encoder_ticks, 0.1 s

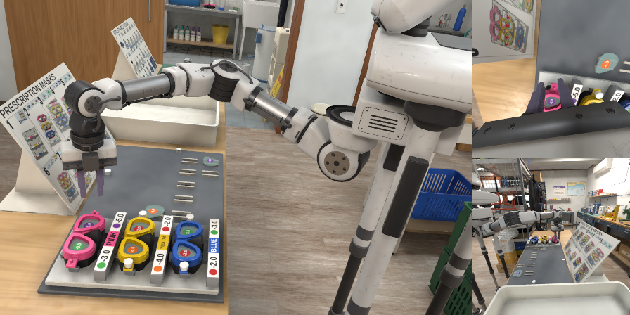R joints 12 108 -96 78 -71 88 111, 768 275 99, 0 0 -100, -73 -68 0, 26. Torso joints 594. Base. Camera 252 901 619, 25 -85 -46, -94 -33 11
2184,3280,953,2934,1243,3046,3315,26,594,0,0,2048

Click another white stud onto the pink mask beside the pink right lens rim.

2247,3265,957,2926,1225,3054,3134,26,594,0,0,2048
